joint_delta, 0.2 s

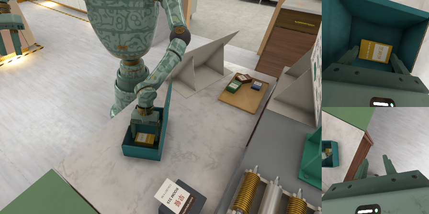R joints 104 52 -79 99 112 -102 69, 584 -272 371, 41 6 -91, 15 -99 0, 42. L joints 77 21 -97 52 84 -58 52, 657 205 29, 33 -1 -94, -7 -100 -1, 92. Torso joints 296. Base. Camera 1132 322 702, -70 -7 -71, -10 99 0

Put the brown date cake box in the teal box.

R500500500500500500500500 L544546496599511446560500 B500500500
